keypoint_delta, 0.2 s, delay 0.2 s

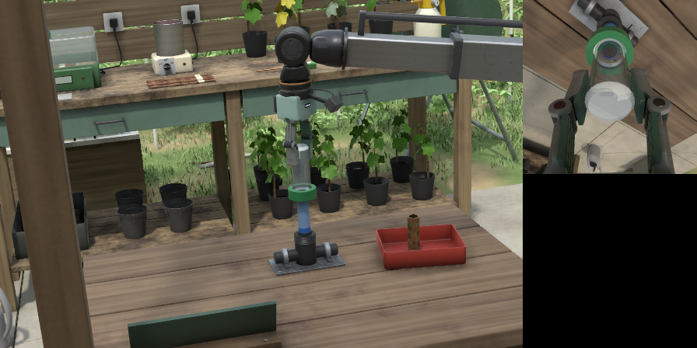R 42 529 1707, 0 100 0, -60 0 -80, 37. Base. Camera 770, -2 31 95, 100 7 0

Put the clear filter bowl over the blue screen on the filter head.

R500576500497499496503499503 B500500500
